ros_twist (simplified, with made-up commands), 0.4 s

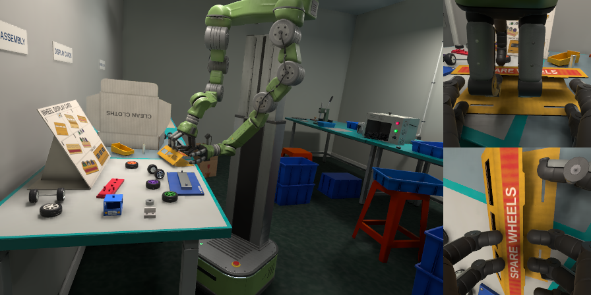R 388 -100 841, 35 -11 -93, -89 28 -37, 26, tips 19 -23 130, 18 19 130, -18 19 130, -18 -23 130. L 349 -98 826, 95 -30 -8, -30 -96 0, 126, tips 18 74 147, 18 -74 147, -18 -74 146, -18 74 147. Base. Camera 1220 815 1159, -76 -61 -22, -64 76 9

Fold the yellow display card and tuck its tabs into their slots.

right_twist: {linear: {x: -0.015, y: 0.010, z: -0.042}, angular: {x: 0.41, y: 0.41, z: 0.03}}
right_gripper: {position: 0.025}
right_thumb: {thumb_x: 0.000, thumb_y: 0.000, thumb_z: 0.000}
right_index: {index_x: 0.000, index_y: 0.000, index_z: 0.000}
right_middle: {middle_x: 0.000, middle_y: 0.000, middle_z: 0.000}
right_ring: {ring_x: 0.000, ring_y: 0.000, ring_z: 0.000}
left_twist: {linear: {x: 0.000, y: 0.000, z: 0.000}, angular: {x: 0.00, y: 0.00, z: 0.00}}
left_gripper: {position: 0.126}
left_thumb: {thumb_x: 0.000, thumb_y: 0.000, thumb_z: 0.000}
left_index: {index_x: 0.000, index_y: 0.000, index_z: 0.000}
left_middle: {middle_x: 0.000, middle_y: 0.000, middle_z: 0.000}
left_ring: {ring_x: 0.000, ring_y: 0.000, ring_z: 0.000}
cmd_vel: {linear: {x: 0.000, y: 0.000}, angular: {z: 0.000}}
